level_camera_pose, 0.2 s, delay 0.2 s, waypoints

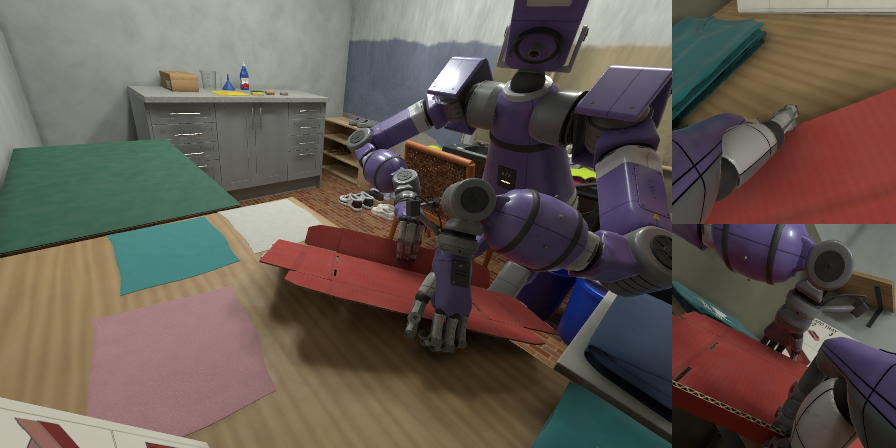R 203 375 585, -8 81 -58, -11 -59 -80, 0, tips 16 25 123, 20 36 120, 4 40 121, -12 47 122. L 176 387 399, -23 95 21, -8 -24 97, 0, tips 64 -97 78, 23 -81 105, 5 -84 111, -13 -80 106. Base. Camera 406, 4 46 89, 100 -8 0
R551594396492581442489441420000t500500500i500500500m500500500r500500500 L544597350477595521492476597000t500500500i500500500m500500500r500500500 B500500500

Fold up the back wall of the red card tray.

R550595395494582444490443418000t503519494i499490493m500499500 L544598351477595522493476597000t502503503m500499501r500504500
